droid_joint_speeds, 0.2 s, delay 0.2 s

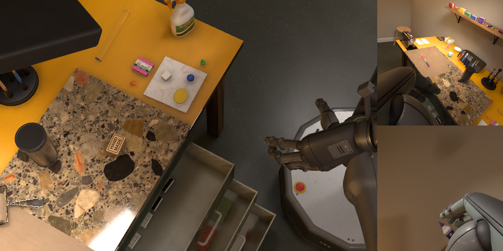R joints 83 -1 106 -1 -83 93, 687 67 1406, 54 84 3, 80 -53 27, 114, tips 18 -13 147, 25 124 148, 5 125 149, -15 125 145, -33 123 122. L joints 80 134 137 -49 97 -46, 239 370 1262, 60 -40 -69, -39 -90 18, 114, tips 18 11 147, 25 -122 149, 5 -123 149, -15 -123 145, -33 -121 123. Torso joints 553. Camera 165 849 2356, 23 -31 -92, -87 -49 -5

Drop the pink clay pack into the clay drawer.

[0.00, 0.00, 0.01, 0.00, -0.01, 0.00, 0.00, 0.000, 0.000, 0.000, 0.000, 0.000, 0.000, 0.000, 0.000, 0.000, 0.000, 0.000, 0.000, 0.000, 0.000, 0.000, -0.30, -0.41, 0.04, -0.11, 0.03, 0.80, 0.26, 0.001, -0.036, 0.004, 0.000, 0.038, 0.003, 0.000, 0.033, 0.000, 0.000, 0.037, 0.000, 0.000, 0.021, 0.007, 0.000]
